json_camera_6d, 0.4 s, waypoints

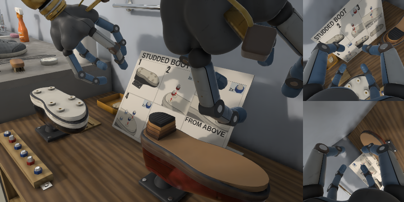R 137 -26 324, 54 59 60, -67 -14 73, 77, tips 0 -48 178, 48 0 179, 0 49 179, -48 0 178. L -110 -101 643, 58 58 58, 66 9 -75, 80, tips 0 50 179, 49 0 179, 0 -50 179, -50 0 179. Camera 434, 2 -92 -39
{"right": {"position": [0.137, -0.026, 0.324], "rotation": [-0.516, 0.796, -0.316, -0.666, -0.142, 0.732], "gripper": 0.077, "thumb": [0.000, -0.048, 0.178], "index": [0.048, 0.000, 0.179], "middle": [0.000, 0.049, 0.179], "ring": [-0.048, 0.000, 0.178]}, "left": {"position": [-0.110, -0.101, 0.643], "rotation": [0.482, -0.813, 0.328, 0.657, 0.087, -0.749], "gripper": 0.080, "thumb": [0.000, 0.050, 0.179], "index": [0.049, 0.000, 0.179], "middle": [0.000, -0.050, 0.179], "ring": [-0.050, 0.000, 0.179]}}

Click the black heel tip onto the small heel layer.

{"done": true}
